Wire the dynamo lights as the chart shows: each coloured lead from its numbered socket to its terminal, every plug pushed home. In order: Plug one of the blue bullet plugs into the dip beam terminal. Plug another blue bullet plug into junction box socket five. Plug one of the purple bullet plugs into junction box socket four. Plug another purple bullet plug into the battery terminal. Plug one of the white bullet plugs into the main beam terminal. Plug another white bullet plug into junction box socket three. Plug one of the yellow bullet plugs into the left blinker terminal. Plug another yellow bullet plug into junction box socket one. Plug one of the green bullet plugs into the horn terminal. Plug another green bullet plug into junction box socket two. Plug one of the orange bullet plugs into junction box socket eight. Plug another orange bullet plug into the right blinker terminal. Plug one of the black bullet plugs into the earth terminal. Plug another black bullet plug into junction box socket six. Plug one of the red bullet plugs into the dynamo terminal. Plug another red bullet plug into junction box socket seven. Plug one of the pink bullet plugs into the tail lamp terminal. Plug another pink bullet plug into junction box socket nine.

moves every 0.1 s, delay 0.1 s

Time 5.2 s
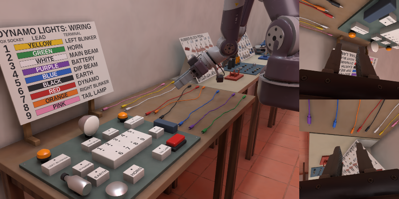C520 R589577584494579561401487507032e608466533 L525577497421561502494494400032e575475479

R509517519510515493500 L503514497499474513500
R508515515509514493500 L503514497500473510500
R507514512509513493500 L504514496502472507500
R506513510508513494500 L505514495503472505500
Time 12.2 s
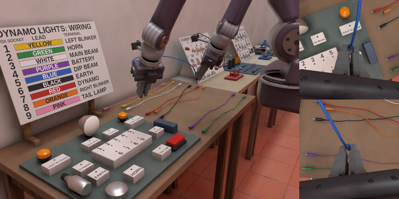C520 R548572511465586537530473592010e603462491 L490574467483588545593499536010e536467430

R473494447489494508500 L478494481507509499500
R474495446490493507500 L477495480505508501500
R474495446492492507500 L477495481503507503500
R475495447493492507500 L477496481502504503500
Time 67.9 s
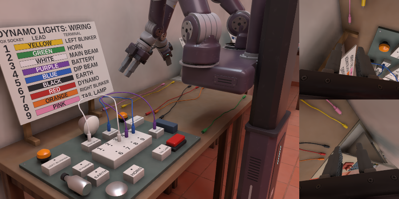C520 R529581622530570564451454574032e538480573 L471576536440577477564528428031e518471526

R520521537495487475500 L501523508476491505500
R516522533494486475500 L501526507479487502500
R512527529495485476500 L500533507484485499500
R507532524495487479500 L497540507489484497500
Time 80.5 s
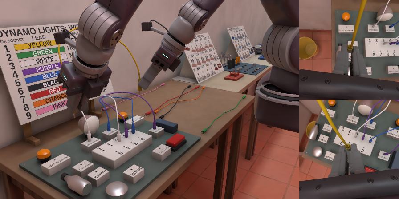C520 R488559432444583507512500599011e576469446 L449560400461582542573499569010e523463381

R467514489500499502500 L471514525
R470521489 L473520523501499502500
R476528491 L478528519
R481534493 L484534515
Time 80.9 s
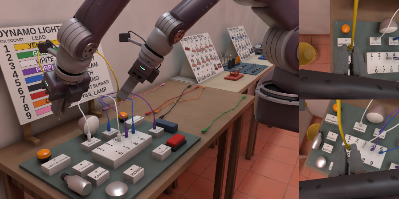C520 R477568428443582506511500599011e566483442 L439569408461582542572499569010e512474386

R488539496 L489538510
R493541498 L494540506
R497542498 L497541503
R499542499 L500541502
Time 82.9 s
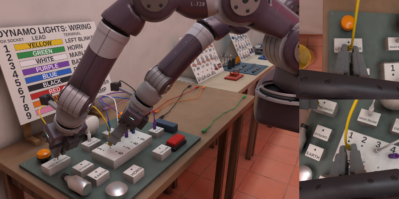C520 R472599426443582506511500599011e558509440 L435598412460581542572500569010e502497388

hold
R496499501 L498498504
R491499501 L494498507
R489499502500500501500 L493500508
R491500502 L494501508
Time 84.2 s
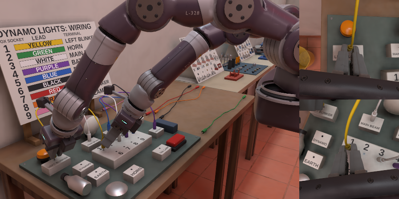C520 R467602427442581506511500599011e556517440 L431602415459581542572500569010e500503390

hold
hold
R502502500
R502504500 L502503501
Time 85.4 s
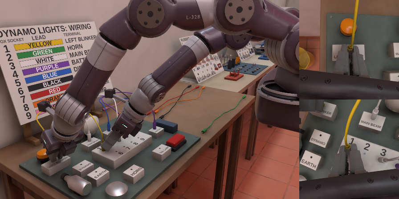C520 R467604427441580506511500599011e556520440 L431604415459580543572500569010e499505390

R502498501 L502497501
R502497500
L502496500
hold
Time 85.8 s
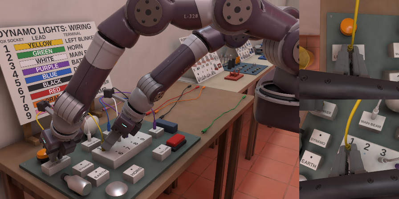C520 R467604427442582506511500599011e556518440 L431604415460581542572500569010e499504390

hold
R502497500500500500514 L502496500500500500515
R502497500500500500512 L502496500500500500512
hold
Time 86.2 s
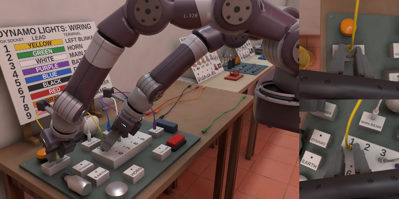C520 R467603427443582506511500599023e556518440 L431603415460582542572500569023e500503390

R503500501
R506494501 L504494498
R514482499 L510482492
R522469498 L516469486
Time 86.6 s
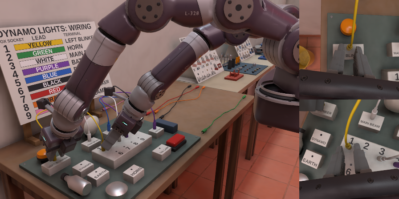C520 R469600427442582506511500599023e557513440 L432600414460582542572500569022e501500389

R528458497 L520458482
R532454499 L522454482500501500500
R532453502 L523453484
R534459509501501497500 L525458491500502498500
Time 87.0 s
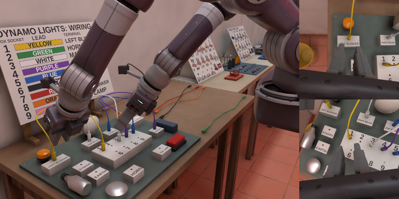C520 R481581426442581506511500599023e565490440 L441581406459581542572501569022e509482384

R538467520503502494500 L529466501500503497500
R540479531504503492500 L531478510499504496500
R541491538505504491500 L532489518498505496500
R541498542506503491509 L533496522497505497509
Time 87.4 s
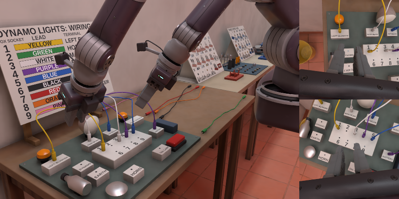C520 R497571437450585512514494599023e574474445 L453571409465583543576498565022e518470386

R541501544507502490500 L533500523496506497500
R541502544508501490500 L533501524495507498500
R541502545509500490500 L533501524493507500500
R540502544510499489500 L532501523492508501500
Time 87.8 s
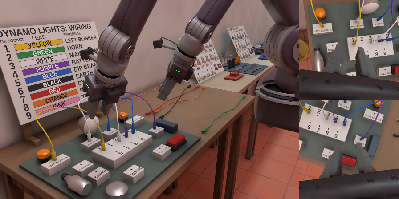C520 R514572456461590522513482597032e580466453 L467572419470587539581502558031e524465393

R541502545511498488500 L531501522490509502500
R540502544511497488500 L530501521489510503500
R540502544511496488500 L531502521488511505500
R541502544511495487500 L531502521487512505500
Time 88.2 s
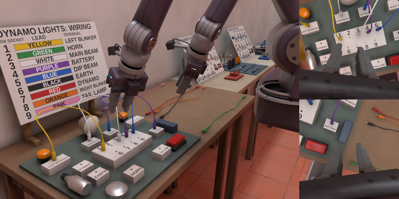C520 R533573477477591536502464593032e584462459 L481573430469591527589518542031e532461402

R541501544510495486500 L530501521486513505500
R541502545510496486500 L529502521485514506500
R541503545509496486500 L528503521485515507500
R541503544508496485500 L528503521484515506500
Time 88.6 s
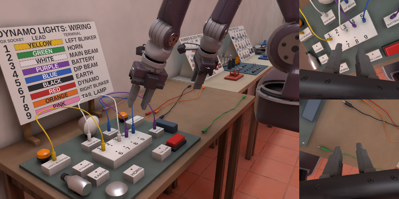C520 R550574496493589546487454588032e586461466 L493574439464593512593534516031e539459412

R541502543508496485500 L529503521484515506500
R541503543507497485500 L528503520483516507500
R541503543506498485500 L527503520482517507500
R541503543505498485500 L527504520482516507500
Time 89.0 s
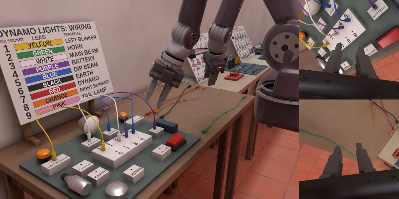C520 R565575512507585552474451583032e586462475 L504575447457590499590543488031e545459427

R541504542505498484500 L527504520481516507500
R541505542504498484500 L526504520481515508500
R541505542503498485500 L526505519480514508500
R541506541502497485500 L526505519480512508500
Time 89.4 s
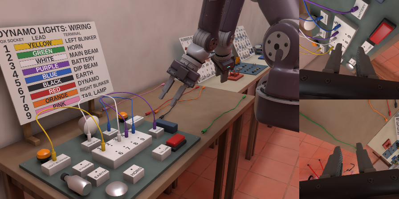C520 R584578533525579556459456580032e587466488 L517578457443580483576543452031e556466442

R540506541502497485500 L526505519480510508500
R539507541502496485500 L526506519480508508500
R539508540501495485500 L526508518480505507500
R539510540500494484500 L526510518480501506500
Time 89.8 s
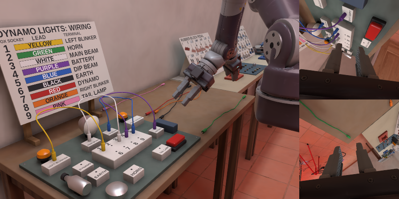C520 R601582551538572559445467576032e590472503 L528581466432565466566533432031e569479456

R538512539500492484500 L526512518480498504500
R537514538499490483500 L527515517481494501500
R536517538498488481500 L529518516482489497500
R533522536498487481500 L530524516485487492500
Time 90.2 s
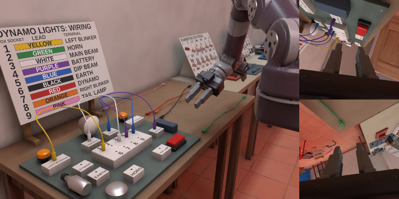C520 R615588566545564562429483569032e596483518 L539587473436553444572516432031e577500466

R530528532498488483500 L530531517490487488500
R523530523498492488500 L524533515496491490500
R514530513499496493500 L517532511502497494500
R507522505500498497500 L509524507504500497500
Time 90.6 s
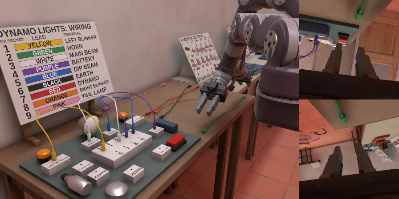C520 R625603578549558566420500560032e601499528 L552602481451556433581499441031e578523469

R503510500500499499500 L502510503
L499502500
hold
hold
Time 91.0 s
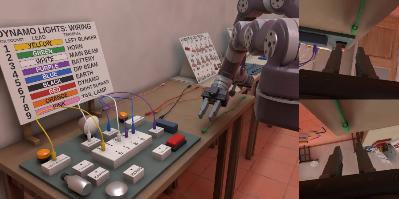C520 R625604578549557566419500559032e601502529 L552603481452557434581499441031e578525468

R500499499 L500499499501500500500
hold
R499498498
hold
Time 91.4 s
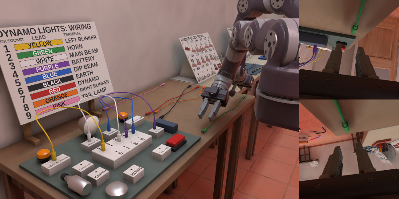C520 R625604578549557566419500559032e601502529 L552603482452557434581500441031e578525468

hold
hold
R500502498 L500502497
R499506498 L501506496
R498510498 L501511496
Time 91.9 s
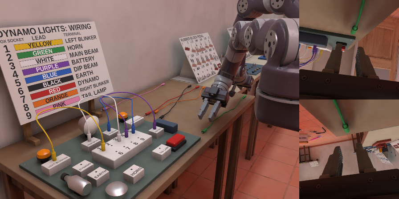C520 R625606577549557566419500559032e600504529 L552605481452557434581500441031e578526468

R498513498 L501514496
R499515497 L501516496
R500515498 L501515497
R500511498 L501512498
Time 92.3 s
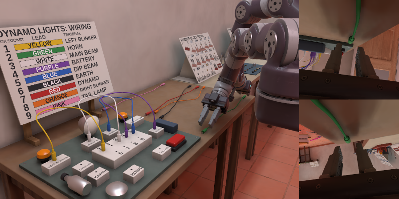C520 R624612577549557566420500559032e599510530 L552612480452557434581500441031e579532468

R500507499 L500508498
L500503498
hold
R501499498500499500468 L500499499500500500468
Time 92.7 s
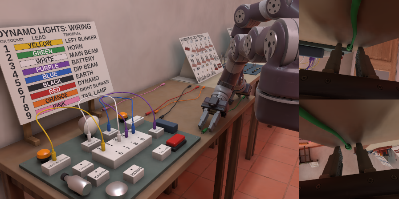C520 R624614577548557566419500559029e599513530 L552614480452557434581500441031e579535467

hold
R500499499
hold
hold
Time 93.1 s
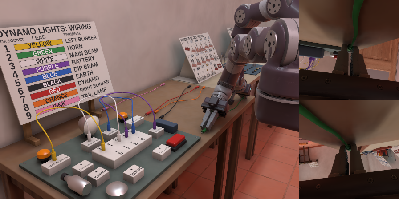C520 R624615577548557566419500559010e599513530 L552614480452557434581500441010e579535467

hold
hold
hold
L500499497
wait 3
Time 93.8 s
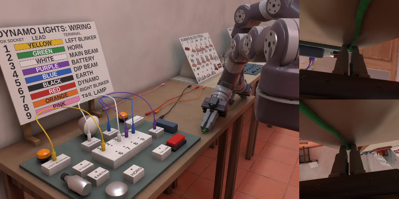C520 R624615577548557566419500559010e599513530 L552614480452557434581500441010e579535467

R501489491499500500500 L496487493501496504500
R500480484498501500500 L492474488504492509500
R496476481499503502500 L490469486509490514500
R491476480501506505500 L488470484514488518500
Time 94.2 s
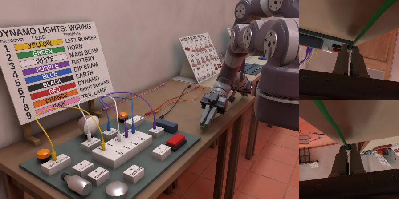C520 R623607571548560564421499561010e598505528 L548604475451556434586518452010e577523468

R485476480503509508500 L486473483520488519500
R480476479504512510500 L484476483523490517500
R474476476505514513500 L482476481524493510500
R467475473505515516500 L479477478524495504500
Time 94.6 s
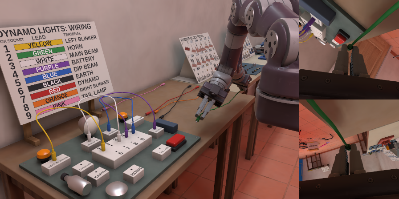C520 R613597562549564560434482573010e591493520 L541594468447567448585547475010e574499465

R461475470505514518500 L478478476523496497500
R457476468505513519500 L479480474521497493500
R455479467504511518500 L480482474519496491500
R454482467503509518500 L480484475518494491500
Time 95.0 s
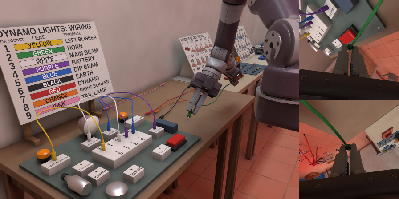C520 R594587548541571557456461581010e585480505 L531586458458585469590543494010e564476452

R454484466502508519500 L480486475517491491500
R454485466501507519500 L481487475517490492500
R454486465499506518500 L482488475516492492500
R452486464498506518500 L482489475515493492500
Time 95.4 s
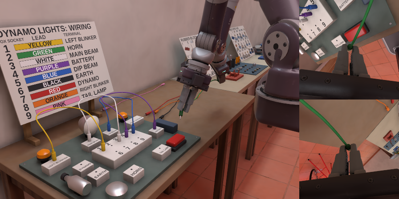C520 R577582536528578555474451583010e582472491 L524582448471595485594531513010e552463435

R452488464498505518500 L482490475514494494500
R453489464497505518500 L482491476514495495500
R452490463496505518500 L483491476514495496500
R453491463495505518500 L484492476513495497500
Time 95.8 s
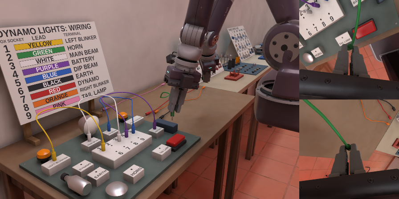C520 R556577520511585551494449586010e581467480 L515578438480598505595518527010e544456418

R453491463494505518500 L485492476513495498500
R453492463493505517500 L485492476513494499500
R452492462492506516500 L485493476513494500500
R452493462491506516500 L486494476513494500500
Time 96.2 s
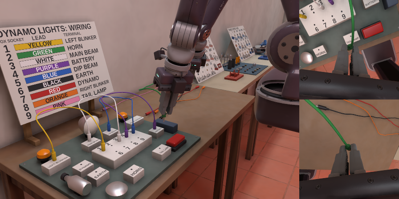C520 R532573503492590542516459590010e579466472 L507575426481595526592508538010e542455403

R452493461491505516500 L486494476512493501500
R453494461490505516500 L487494476511493502500
R454494461490504515500 L489495475510493502500
R453494461491503514500 L491495474509493503500
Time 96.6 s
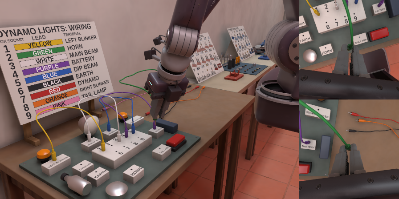C520 R512572486475591532529476593010e575468467 L502572414475589539587503549010e540456392

R453495461492501513500 L492496474508493503500
R454495461493500513500 L493496474506493503500
R454495462493499513500 L495497474504492503500
R454495461494497513500 L496497473504491502500
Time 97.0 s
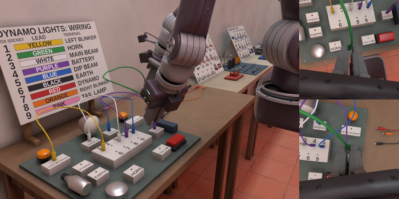C520 R493570472461589524533489594010e570474460 L498571404468584544582502557010e540457382

R458496460496496511500 L497498476503491501500
R462496457496496511500 L497500479502491501500
R473498456497497509500 L496501488501493500500
R485501456498498506500 L493502497500495500500
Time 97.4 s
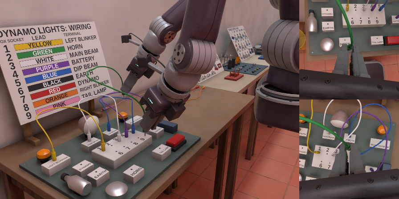C520 R477570451447583517529498596010e565482453 L496572395461582543574500568010e540459377

R495507456 L491506505500497500500
R501514458499499502500 L490512509
R504524466 L492522509
R504534475 L495530507
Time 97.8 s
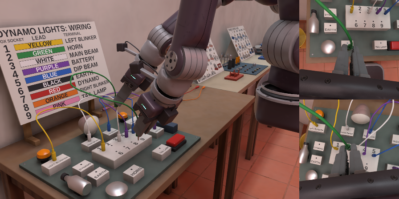C520 R476576436445582516528500596010e563490443 L492578398461582542573499569010e534464378

R503540486 L498537505
R503542494 L500540503
R502538498 L502536501
R502529500 L503528500
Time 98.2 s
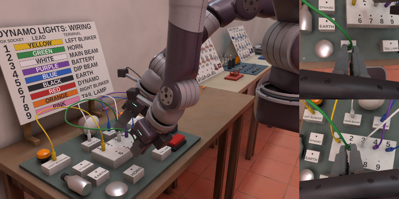C520 R477596432445582516528500596010e560503440 L490596399461582542573499569010e525479377

R502516500 L503516500
hold
hold
R502499501
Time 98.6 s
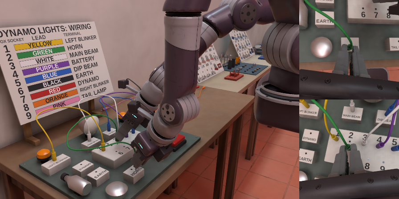C520 R477598432445582516528500596010e560507440 L491598399460582542572500569010e523483377

hold
hold
R502499501 L501499501
R503499502 L502499502
